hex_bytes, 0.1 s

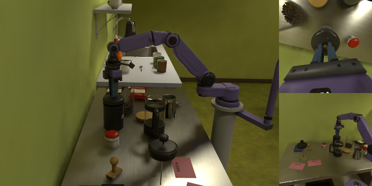R -110 458 1173, 0 100 -1, 47 -1 -88, 18. Camera 632, 1 36 93, 100 -3 0

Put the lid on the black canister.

7FD80981D800800800E71
